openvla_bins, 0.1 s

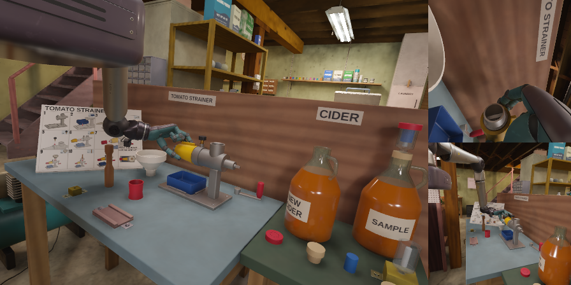R -108 30 814, 72 69 0, 54 -57 62, 46, tips 15 15 124, 24 75 125, 7 77 125, -10 42 56, -22 42 51. Camera 1110, 9 -97 -21

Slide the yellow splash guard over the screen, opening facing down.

128 128 128 128 128 128 84 128 122 130 128 131 129 128 131 129 128 128 128 128 128 128
